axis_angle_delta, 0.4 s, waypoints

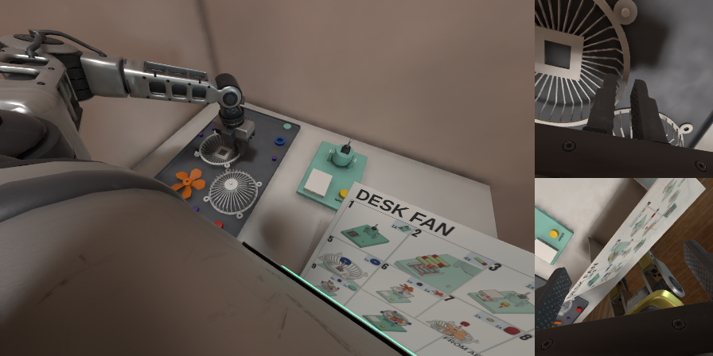R 325 -270 456, 0 0 -100, -58 -82 0, 110. L 393 335 56, 0 0 -100, 14 -99 0, 16. Base. Head 32 57. Camera 99 37 511, 46 29 -84, 53 -85 0

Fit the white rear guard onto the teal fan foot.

right position: 0.0 0.0 0.0
left position: 0.0 0.0 -1.4; rotation: -0.55 -0.16 -0.82 0.6
base: -0.1 0.0 0.0
